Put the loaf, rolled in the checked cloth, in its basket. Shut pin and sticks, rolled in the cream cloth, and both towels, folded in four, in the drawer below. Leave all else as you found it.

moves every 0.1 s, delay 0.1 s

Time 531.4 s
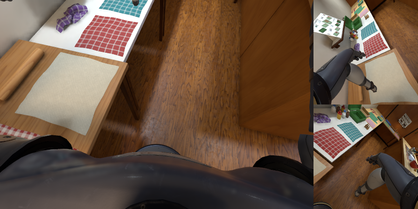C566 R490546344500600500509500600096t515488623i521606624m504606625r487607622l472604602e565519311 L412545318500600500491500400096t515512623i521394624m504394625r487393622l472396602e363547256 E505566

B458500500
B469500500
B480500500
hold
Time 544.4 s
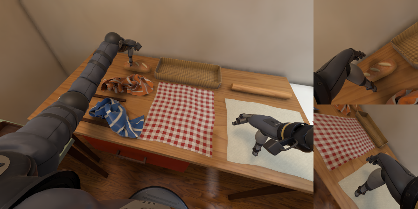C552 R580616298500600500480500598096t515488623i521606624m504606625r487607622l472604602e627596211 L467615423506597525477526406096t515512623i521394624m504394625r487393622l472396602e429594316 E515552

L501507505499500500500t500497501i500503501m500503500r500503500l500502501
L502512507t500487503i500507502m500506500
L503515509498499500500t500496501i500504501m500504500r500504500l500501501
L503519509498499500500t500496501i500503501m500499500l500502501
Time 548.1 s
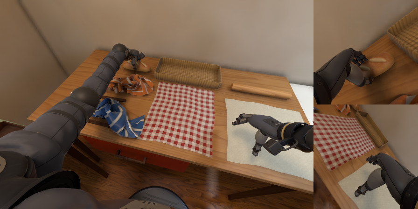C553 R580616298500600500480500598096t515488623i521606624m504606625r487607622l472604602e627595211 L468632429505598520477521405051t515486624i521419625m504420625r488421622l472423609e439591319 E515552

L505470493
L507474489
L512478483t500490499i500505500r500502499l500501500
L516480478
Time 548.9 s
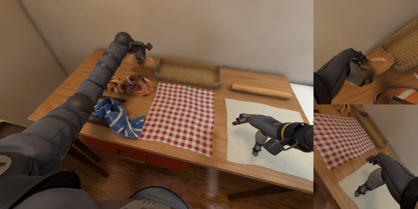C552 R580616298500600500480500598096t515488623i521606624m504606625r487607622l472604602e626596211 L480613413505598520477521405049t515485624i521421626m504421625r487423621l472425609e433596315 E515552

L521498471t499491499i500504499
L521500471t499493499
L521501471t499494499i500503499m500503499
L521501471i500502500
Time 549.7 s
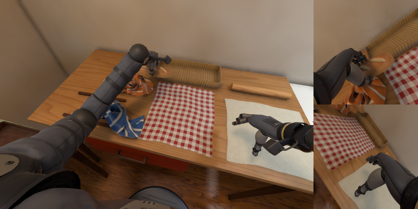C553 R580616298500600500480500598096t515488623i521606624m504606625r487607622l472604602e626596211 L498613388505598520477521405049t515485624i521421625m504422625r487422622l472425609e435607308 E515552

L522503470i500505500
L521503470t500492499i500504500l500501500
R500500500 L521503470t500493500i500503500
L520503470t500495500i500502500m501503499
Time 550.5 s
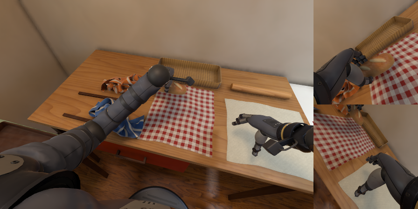C552 R579616298500600500480500598096t515488623i521606624m504606625r487607622l472604602e626596211 L515616363505598520477521405049t515486624i521421625m504422625r487423621l472426609e443615301 E515552

L518506470t501494500i500503500r500499500l500494500e507505495
L518509468t500501501i501500500m499498500r500498500e502501500
L516511468e503502497
L510508479i500499500e504503495
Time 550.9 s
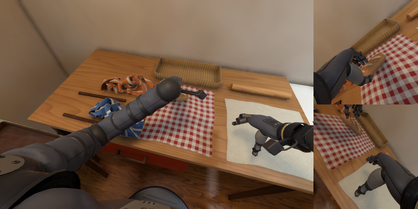C552 R579616298500600500480500598096t515488623i521606624m504606625r487607622l472604602e626596211 L523619350505598520477521405044t515482624i521423625m504423625r487422621l472421609e446617299 E515552

Lm500499500e502502497
hold
hold
L499500504499499500500t500502500i500498500m500499500r500499500l500498500
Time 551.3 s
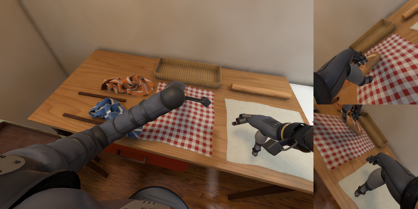C552 R579616298500600500480500598096t515488623i521606624m504606625r487607622l472604602e626596211 L524621346505598520476521405047t515484625i521422625m504422625r487422621l472420609e447618297 E515552

L498500508499498500500t500504500i500496500m500496500r500496500l500496500
L497500514498496500500t500505500i500495500m500495500r500495500l500495500
L496499518497495500500i500497500m500497500r500497500l500497500
L496499519497494501500t500507500i500493500m500493500r500493500l500495500
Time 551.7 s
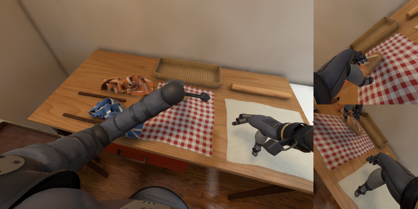C552 R579616298500600500480500598096t515488623i521606624m504606625r487607622l472604602e626596211 L523621350504598518481518404055t515488625i521418625m504418625r487418621l472415609e448617298 E515552

L497500518497494501500t500504500i500496500m500496500r500496500l500497500
L497500517497494501500t500509500i500491500m500491500r500491500l501495499
L497501516496494500500t500504500i500496500m500496500r500496500l500496499
L497501514496494500500t500510500i500491500m500491500r500491500l500491497
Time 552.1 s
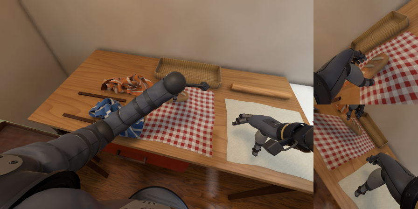C552 R579616298500600500480500598096t515488623i521606624m504606625r487607622l472604602e626596211 L522621358502599513489513402070t515495625i521410626m504410625r487410621l473410609e451615301 E515552

L498501512497494501500t500505500i500495500m500495500r500495500l500495498
L498506511497494501500t500506499i500494500m500494500r500494500l500495498
L498512509497494500500i500498500r500498500
L499520507497495500500
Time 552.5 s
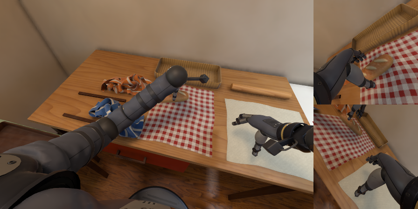C552 R579616298500600500480500598096t515488623i521606624m504606625r487607622l472604602e626596211 L521623363500600508498508400085t514503624i521403626m504403625r487403621l473403606e454613303 E515552

L500526504498496500500
L500526502
L499523500
L499517500e495504497
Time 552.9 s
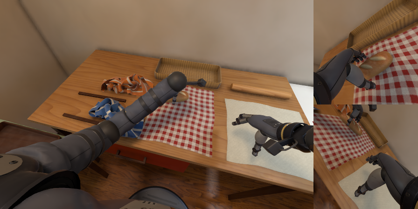C552 R579616298500600500480500598096t515488623i521606624m504606625r487607622l472604602e626596211 L521633364500600505502505400087t514504624i521403626m504402625r487402621l472402606e455615301 E515552

L500513499e496502498
L500507500
hold
hold
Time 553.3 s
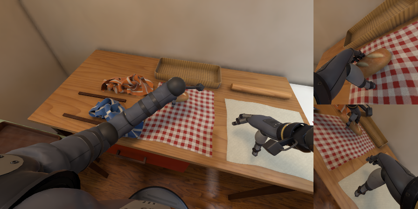C552 R580616298500600500480500598096t515488623i521606624m504606625r487607622l472604602e626596211 L521638364500600505502505400087t514504624i521403626m504402625r487402621l472402606e454616299 E515552

hold
Lt501497500i500501500m500502500r500502500l500501501
Lt501488500i500509500m500510500r500510500l500508503
Lt500486500i500511500m500512500r500512500l500509503
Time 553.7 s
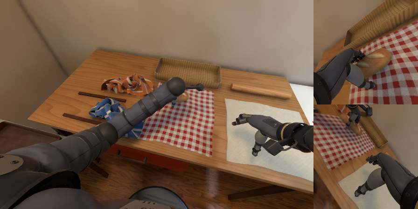C552 R580616298500600500480500598096t515488623i521606624m504606625r487607622l472604602e626596211 L521638364500600505502505400084t515502624i521403626m504404625r487404621l473403606e454616299 E515552

Lt500487500i500498500m500512500r500512500l500508502
Lt500498500i500499500m501500500r500503500
Lt500493500i500504500m501501500r500502500l500503500
Lt500488500i500510500m500503500
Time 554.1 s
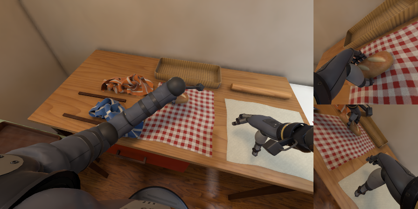C552 R580616298500600500480500598096t515488623i521606624m504606625r487607622l472604602e626596211 L521638364500600505502505400066t515491624i521408626m504413625r487415622l473413609e454616299 E515552

Lt500487500i500508500
Lt500488499i500507500m500505499r500502500l500502500
Li500508500m500506499r500503500
Lt500489499l500502500
hold
Lt500488499i500507500m500506500r500503500l500502500
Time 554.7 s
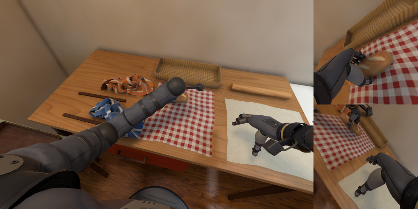C552 R579616298500600500480500598096t515488623i521606624m504606625r487607622l472604602e626596211 L521638364500600505502505400057t515487624i521414626m504415625r487417622l473417609e454616299 E515552

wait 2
Lt500488498i500507499r501503500l500501500
hold
Li500507499m501505499l500501500
L500496499
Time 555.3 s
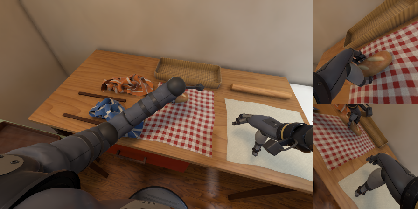C552 R579616298500600500480500598096t515488623i521606624m504606625r487607622l472604602e626596211 L521638364500600505502505400053t515485624i521416625m504417626r488419622l473419609e454616299 E515552

L500491498
L502488496500501500500
L503489492499502500500r500503500
L504493487499504500500t500488498i499507500m500506499l500502500
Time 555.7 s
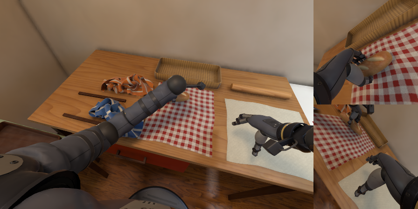C552 R580616298500600500480500598096t515488623i521606624m504606625r487607622l472604602e626596211 L521634363500600505501505400052t515484624i521417625m505417625r488419622l473419609e454616300 E515552

L506497482500506500500
L507500477500507500500
L508500474500507500500
L509500472500508500500
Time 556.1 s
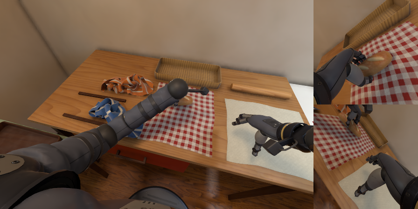C552 R580616298500600500480500598096t515488623i521606624m504606625r487607622l472604602e626596211 L524633355501600505493505400050t515483624i521417625m504419625r488420622l473421609e454617298 E515552

L510500471500508500500
L509499472500507500500t500489499i500507500r500503499
L508499474500507500500
L506502478500506500500e497503496
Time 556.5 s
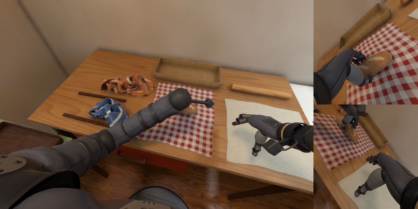C552 R579616298500600500480500598096t515488623i521606624m504606625r487607622l472604602e626596211 L528633343501600505482505402050t515483624i521418625m504419625r488421622l473421609e453620294 E515552

L504506483499504500500
L502509488499502500500
L502510492
L501507496
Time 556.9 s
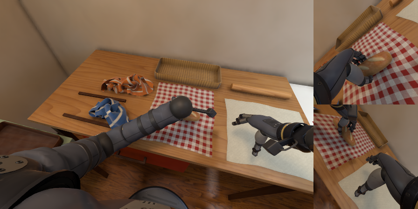C552 R580616298500600500480500598096t515488623i521606624m504606625r487607622l472604602e626596211 L530636336501600505476505403049t515483624i521418626m504419625r488422621l473421609e452622292 E515552

L500503499
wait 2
Li500505500m500503500
Lt500495500i500502500m500501500r500501500
Lt500501500i500499500m500499500r500499500
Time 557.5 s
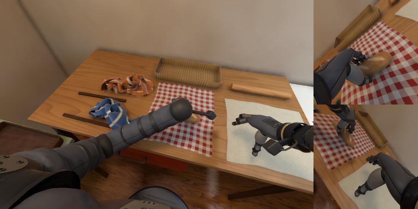C552 R579616298500600500480500598096t515488623i521606624m504606625r487607622l472604602e626596211 L530637335501600504476505403049t515483624i521418626m504419625r488422621l473421609e451623291 E515552

Lt500502500i500498500m500498500r500498500l500498500
Lt500503500i500497500m500497500r500497500l500496500
Li500497500r500497500
Lt500502500i500499500m500500499
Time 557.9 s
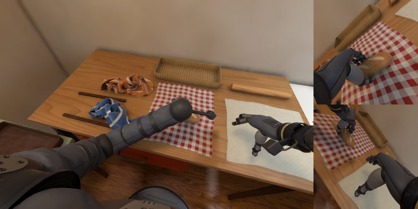C552 R579616298500600500480500598096t515488623i521606624m504606625r487607622l472604602e626596211 L530637335501600504477505403054t515485624i521416626m504417625r488420621l473419609e451623291 E515552

Li500502500m500501500
Lt500501500i500501500m500499500r500498500l500498500
Lt500513500i500492500m500491501r500489500l500490499
Lt500517499i500488499m500489500r500488500l500490499
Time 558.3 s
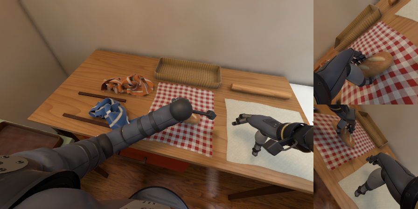C552 R579616298500600500480500598096t515488623i521606624m504606625r487607622l472604602e626596211 L530637335501600504477505403057t515488624i521415626m504416625r488418621l473417609e451623291 E515552

Lt500512499i500491499
Lt500503500i500497500l500496499
hold
Li500501500
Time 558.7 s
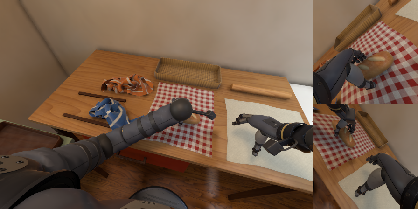C552 R579616298500600500480500598096t515488623i521606624m504606625r487607622l472604602e626596211 L530637335501600504477505403082t515502624i521405625m504406625r488406621l473406607e451623291 E515552

Li500501500
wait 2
R498500500t500502500i500499500m500499500r500498500l500499501 L500493500500501500500
R497500500t500510503i500495502m500497501r500495500l500496502 L500485500
R494501500500501500500t500504501i500496501m500495500l500497502 L500475499501502500500
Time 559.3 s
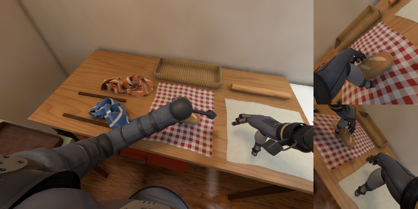C552 R579616298500600500480500598096t515490623i521605625m504606625r487605622l472603603e626596211 L530635336501600504476505403080t515501625i521406625m504406625r488406621l473406607e451622291 E515552

R492502500t500513502i500492502m500497500r500494500l500496502 L499471499501503500500
R489503500500501500500t500501500i500497500r500497500l500501500 L498473499500503500500
R488503500t500501500i500496500m500496500r500495500l500498501 L497479498500503500500t500497500i500502500m500502500r500502500l499500500
R487503499500501500500t500498499i500498499r500495500l500499500 L494488496500505500500t500496500e490492511
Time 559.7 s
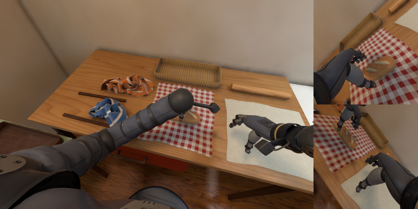C552 R575617298500600500482500598087t515498625i521597626m504602626r488599622l472600604e625598213 L529624335501600505472505404080t515501625i521406625m504406625r488406621l473406607e454620295 E515552

R486504499500501500500t500504500i500497500m500492500r500495500l501493503 L488497494499506501500t500498500i500503500m500503500r500504500l499502501e479492512
R483505499500501500500t500506499i500496500m500495500r500495500 L480500490499506501500t500498500m500501500e473497506
R482506499500501500500t500507499i500496500m500495500r500495500l500493503 L474500486499507500500t500494500i500504500m500503500r500504500l500502501e470502498
R482506498500501500500t500501499i500496500m500495500r500495500 L469500483499507500500t499500500i500501500m500501500
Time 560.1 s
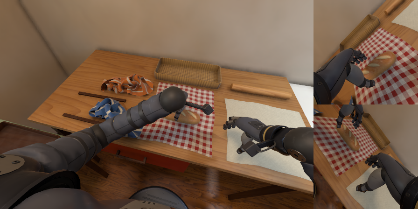C553 R569619297500600500483500599076t515502625i521593626m504594625r488592622l473594607e622603217 L523622332501600505464505407074t516497625i521409625m504408625r488410621l472408608e447617298 E515552

R481507498500501500500t500503500i500496500m500495500r500495500l500495502 L467500482499507501500t500496500i500503500m500502500r500504500l500504501
R481508498500501500500t500504500i500496500m500495500r500496500 L468500481498506501500t500498500i500503500m500503500
R482509499500501500500i500496500m500495500r500495500l500495501 L470501481498506501500t500497500i500505500m500505500r500505500l500504500
R482510499500502500500t500504500i500496500m500495500r500496500l500496500 L473502481499506501500t500496500i500505500m500505500
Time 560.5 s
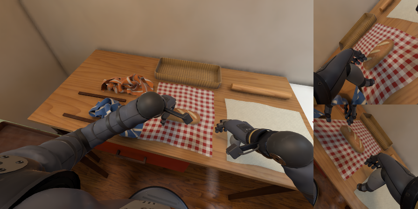C552 R561622297500600500485500599066t515506625i521588626m504588625r488587622l472588609e617608221 L510622324501600503455503411066t515493625i521413625m504411625r488414621l472413610e433619295 E515552

R482510499t500504500i500496500m500495500r500495500l500497500 L477504482499505500500i500505500m500505500r500505500l500504500
R481511498500501500500i500496500m500495500l500497499 L480508483499504500500t500496500i500505500m500505500
R481512497500501500500t500504500i500496500m500495500r500495500l500496500 L481513482499504501500t500496500i500505500m500505500r500504500l500504500
R482513496500502500500t500504500i500495500m500495500r500497500 L483517483499504501500t500496500m500505500
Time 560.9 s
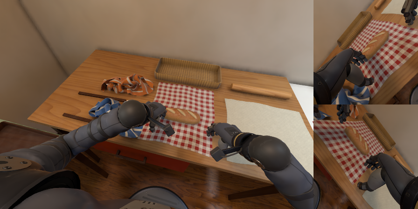C552 R553627296500600500487500599057t515511625i521583626m504582626r488581622l472583609e611614224 L500625316501600502449502414056t515489625i521419625m504418625r488419621l472417610e420619288 E515552

R484512497t500504500i500495500m500496500r500497500l500497500 L485517484499504500500t500496500i500503500m500504500r500503500l500503500
R488510498500501500500t500504500i500496500 L488514487t500496500
R491507499t500510499i500495499m500497499 L492510491500502500500t500496500i500503500
R496504499t501520496i500490498m500494498 L497506495t500498500i500501500
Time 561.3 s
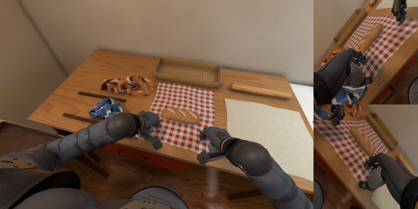C552 R547632295500600500489500599046t515516625i521577626m504577626r488578622l472579609e606619224 L494631310500600501445501417047t515484625i521423625m504422625r488422621l473421609e409618280 E515552

R499502500t500499500i500501500m499500500
Ri500504501m500502501
hold
Lm500501500
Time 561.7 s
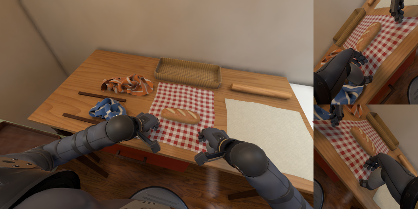C552 R547632295500600500489500599042t515519624i521576625m504576625r488578622l472579609e605619224 L494632309500600501444501417045t515483625i521424625m504422625r488423621l473421609e406618279 E515552

R500502501t500499500 L500502501
R500504501 L500505502t500499500i500501500m499500500r500501500
R501508502 L500508504499499500500m500501500
R501510503 L501510504m500500501l500501500
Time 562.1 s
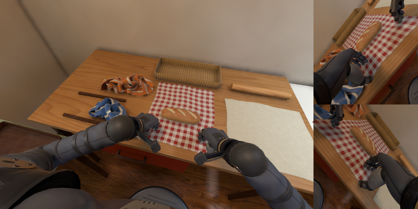C552 R547634295500600500489500599045t515517624i521577626m504576625r488578622l472579609e605620223 L494634310500600501444501417044t515483625i521424625m504423625r488423621l473421609e406618278 E515552

R501511504 L501511504m500501500
R501511503 L501510504
R501508502500501501500 L501508504
R501506502 L501506503
